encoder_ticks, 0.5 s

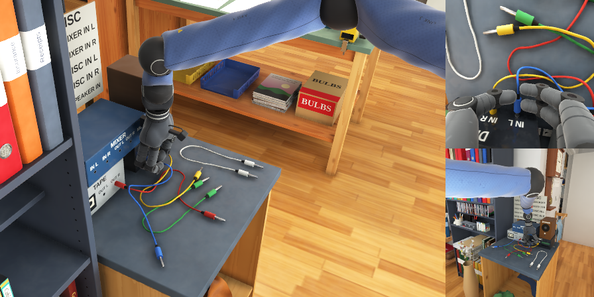R joints 93 33 -115 70 -68 2 38, 953 -357 30, 9 -11 -99, -1 99 -11, 5, tips 0 -17 159, 15 9 160, -15 12 160. Torso joints 720. Base. Camera 370 527 873, 32 -74 -60, -89 -44 7
3103,2419,744,2840,1269,2066,2478,5,0,-17,159,15,9,160,-15,12,160,720,0,0,2048

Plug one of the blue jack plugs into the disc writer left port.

3103,2419,744,2840,1269,2066,2478,0,0,-7,154,15,4,156,-15,3,155,720,0,0,2048
